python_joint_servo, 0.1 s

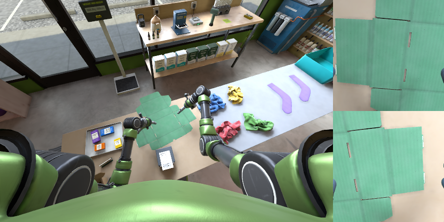R joints 2 18 78 39 -105 65, 583 -166 920, 17 5 -98, 45 -89 3, 126, tips 0 -75 146, 12 74 147, -12 74 147. L joints -6 -16 116 28 -72 117, 422 154 917, 14 10 -98, 46 -89 -2, 126, tips 0 75 145, 12 -74 147, -12 -74 147. Torso joints 746. Base. Head 0 60. Camera 100 0 1735, 50 0 -87, 0 -100 0
right.servo_j([0.040, 0.314, 1.366, 0.681, -1.840, 1.134])
right.gripper.move(0.126)
right.move_thumb(0.000, -0.075, 0.146)
right.move_index(0.012, 0.074, 0.147)
right.move_middle(-0.012, 0.074, 0.147)
left.servo_j([-0.096, -0.280, 2.026, 0.497, -1.251, 2.044])
left.gripper.move(0.126)
left.move_thumb(0.000, 0.075, 0.145)
left.move_index(0.012, -0.074, 0.147)
left.move_middle(-0.012, -0.074, 0.147)
torso.move(0.746)
base.move(0.000, 0.000, 0.000)
head.move(0.002, 1.051)

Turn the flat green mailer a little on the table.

right.servo_j([0.022, 0.323, 1.245, 0.666, -1.748, 1.070])
left.servo_j([-0.068, -0.290, 1.929, 0.527, -1.170, 1.967])
left.move_thumb(0.000, 0.076, 0.145)
